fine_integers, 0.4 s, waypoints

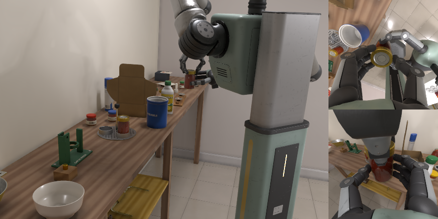R 455 -6 223, 32 92 -20, 94 -33 0, 47, tips 0 -36 146, 23 29 146, 0 29 145, -23 28 145. L 455 -2 279, 1 7 -100, -30 -95 -7, 46, tips 0 28 145, 23 -25 146, 0 -35 147, -23 -26 146. Base. Camera -941 934 590, 83 -47 -29, -48 -87 4
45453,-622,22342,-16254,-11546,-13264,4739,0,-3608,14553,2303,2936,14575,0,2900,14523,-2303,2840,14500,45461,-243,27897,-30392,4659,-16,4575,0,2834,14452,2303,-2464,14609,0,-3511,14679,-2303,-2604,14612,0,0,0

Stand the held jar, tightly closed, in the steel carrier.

45354,-630,22409,-16054,-11725,-13151,4926,0,-3710,14551,2303,3091,14599,0,3061,14547,-2303,3003,14521,45440,-284,28007,-30507,3554,-77,3119,0,-294,13137,2303,-1028,14180,0,-1402,14259,-2303,-998,14120,1,-4,3
